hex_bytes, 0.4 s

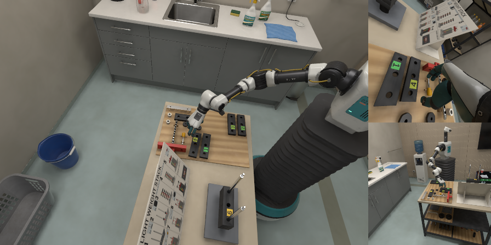R 131 951 650, -7 100 5, -56 0 -83, 53, tips 15 13 124, 23 80 126, 6 80 125, -10 40 66, -21 39 59. Base. Camera 1048, 6 80 60, 100 -7 0

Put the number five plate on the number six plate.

80080680380080080072F80080080080080080080080080080080080080080080056A6608B3
